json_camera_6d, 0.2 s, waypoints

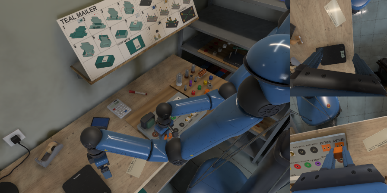R 102 217 1106, 7 68 73, -72 54 -43, 26. L -174 297 884, 7 68 73, 40 65 -65, 94. Base. Camera 1880, -7 -68 -73
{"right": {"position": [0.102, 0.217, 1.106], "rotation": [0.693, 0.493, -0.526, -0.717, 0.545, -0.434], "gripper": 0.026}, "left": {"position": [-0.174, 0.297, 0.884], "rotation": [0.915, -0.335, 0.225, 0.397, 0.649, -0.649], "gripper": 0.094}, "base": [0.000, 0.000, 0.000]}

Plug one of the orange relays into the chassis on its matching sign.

{"right": {"position": [0.101, 0.219, 1.107], "rotation": [0.693, 0.494, -0.526, -0.718, 0.541, -0.437], "gripper": 0.000}, "left": {"position": [-0.174, 0.296, 0.884], "rotation": [0.915, -0.335, 0.225, 0.397, 0.649, -0.649], "gripper": 0.094}, "base": [0.000, 0.000, 0.000]}
